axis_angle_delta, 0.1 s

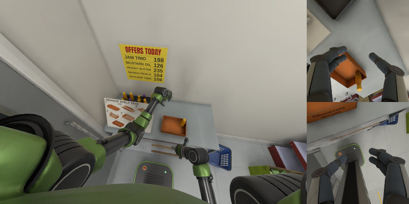R 264 -159 161, 15 -15 -98, -25 -96 11, 53, tips 0 -36 145, 12 34 147, -12 34 147. L 667 -17 168, 9 -2 -100, 72 -69 8, 53, tips 0 36 146, 12 -34 146, -12 -35 146. Base. Camera 104 11 948, 57 9 -82, 16 -99 0

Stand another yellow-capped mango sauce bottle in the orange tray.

right position: 0.0 0.0 0.0; gripper: 5.4; thumb: 0.0 0.0 0.0; index: 0.0 0.0 0.0; middle: 0.0 0.0 0.0
left position: 3.6 5.3 0.0; rotation: -0.03 -0.37 0.93 5.4; gripper: 5.3; thumb: 0.0 0.0 0.0; index: 0.0 0.0 0.0; middle: 0.0 0.0 0.0
base: 0.0 0.0 0.0
